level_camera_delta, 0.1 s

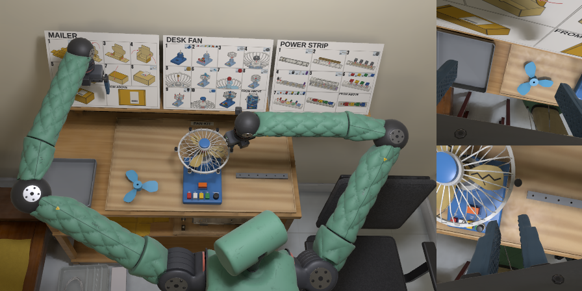R 169 1440 912, -9 97 22, 91 0 41, 21. L -384 1332 1060, 0 100 0, 100 0 2, 110. Camera 1762, 6 85 53, 100 -7 0

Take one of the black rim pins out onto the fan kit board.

R486513461504491503500 L500500500500500500500
